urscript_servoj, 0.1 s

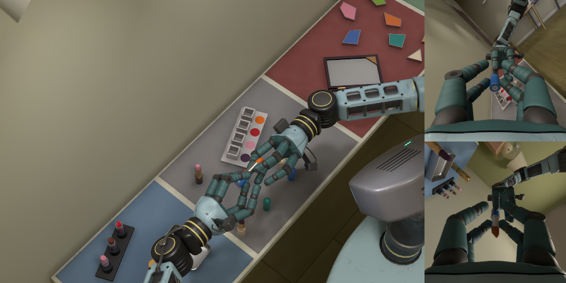R joints 40 65 -61 114 162 -44 -146, 397 -54 982, 0 100 0, -70 0 71, 20, tips 19 -18 131, 19 18 131, -19 13 130, -19 -13 130. L joints 75 60 -98 118 8 32 106, 395 -4 1010, 0 -100 0, -70 -1 -71, 20, tips 19 18 131, 19 -18 131, -19 -15 130, -19 15 130. Torso joints 651. Base. Camera -62 527 2288, 38 -37 -85, -74 -67 -4
servoj([0.6916, 1.1269, -1.0722, 1.9949, 2.8356, -0.7760, -2.5534]) # right
rq_move(209) # right
set_thumb([0.019, -0.018, 0.131]) # right
set_index([0.019, 0.018, 0.131]) # right
set_middle([-0.019, 0.013, 0.130]) # right
set_ring([-0.019, -0.013, 0.130]) # right
servoj([1.3137, 1.0419, -1.7096, 2.0586, 0.1420, 0.5622, 1.8510]) # left
rq_move(210) # left
set_thumb([0.019, 0.018, 0.131]) # left
set_index([0.019, -0.018, 0.131]) # left
set_middle([-0.019, -0.015, 0.130]) # left
set_ring([-0.019, 0.015, 0.130]) # left
set_torso([0.651])
set_base([0.000, 0.000, 0.0000])

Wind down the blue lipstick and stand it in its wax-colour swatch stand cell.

servoj([0.6959, 1.1287, -1.0789, 1.9954, 2.8464, -0.7762, -2.5128]) # right
rq_move(208) # right
set_thumb([0.019, -0.019, 0.131]) # right
set_middle([-0.019, -0.002, 0.123]) # right
set_ring([-0.019, 0.002, 0.123]) # right
servoj([1.3063, 1.0430, -1.7014, 2.0598, 0.1295, 0.5599, 1.8187]) # left
set_middle([-0.019, 0.001, 0.124]) # left
set_ring([-0.019, -0.001, 0.123]) # left
set_base([0.000, 0.000, -0.0001])
